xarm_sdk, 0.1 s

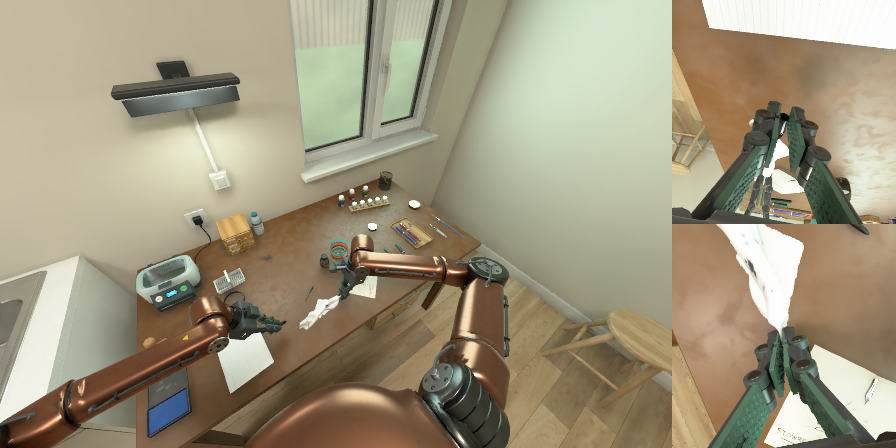R 500 -307 786, 2 24 -97, 100 -8 0, 2. L 515 -28 818, -5 -50 -86, 99 -11 0, 11. Camera 136 -44 1624, 61 -38 -70, -53 -85 0
right.set_servo_cartesian([500.2, -307.4, 786.1, 179.7, -14.2, 85.3])
right.set_gripper_position(9)
left.set_servo_cartesian([515.3, -27.8, 818.1, 179.8, 30.2, 83.6])
left.set_gripper_position(66)

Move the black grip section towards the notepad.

right.set_servo_cartesian([500.0, -307.2, 780.6, 179.7, -14.2, 85.3])
right.set_gripper_position(167)
left.set_servo_cartesian([515.3, -28.0, 818.0, 179.8, 30.2, 83.6])
left.set_gripper_position(3)
